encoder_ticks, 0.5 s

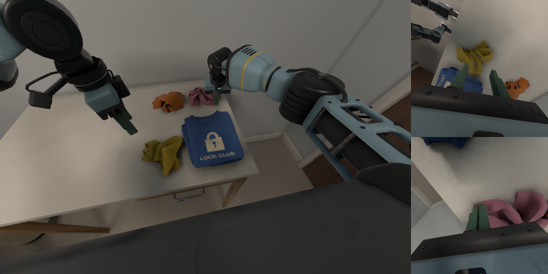R joints 111 12 -89 43 -99 78 -140, 704 -171 837, 14 -2 -99, 15 99 0, 2. L joints 141 37 -102 107 110 -82 -2, 472 137 1007, -1 -9 -100, 94 35 -4, 49. Torso joints 388. Base. Head -11 54. Camera 192 -14 1281, 57 -12 -81, -20 -98 0
3311,2190,1031,2533,917,2934,453,2,3651,2471,887,3268,3304,1115,2025,49,388,0,0,2048,1917,2666

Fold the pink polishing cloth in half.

3382,2234,1054,2641,919,2977,596,3,3651,2471,887,3268,3304,1115,2025,49,388,0,0,2048,1918,2666
